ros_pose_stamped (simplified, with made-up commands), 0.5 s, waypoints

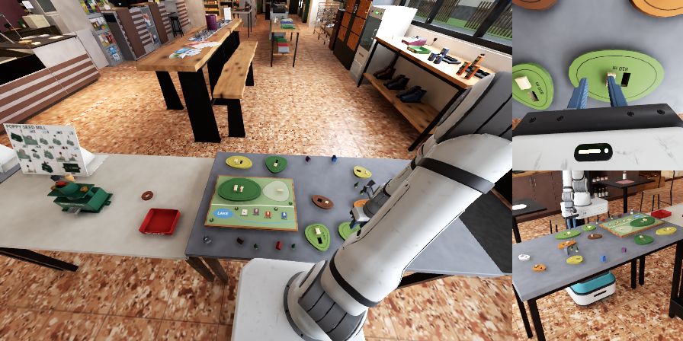R 342 -236 63, 1 0 -100, 7 -100 0, 31. Base. Camera 2 156 746, 67 6 -74, 9 -100 0
pose: {position: {x: 0.3419, y: -0.2362, z: 0.0625}, orientation: {x: -0.999, y: -0.033, z: -0.005, w: 0.001}}
gripper: {position: 0.0315}
base: {forward: 0.0000, left: 0.0000, turn_left: 0.000}

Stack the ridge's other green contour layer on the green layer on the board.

pose: {position: {x: 0.3286, y: -0.2623, z: 0.0478}, orientation: {x: -0.998, y: 0.055, z: -0.002, w: -0.002}}
base: {forward: 0.0001, left: 0.0000, turn_left: 0.000}
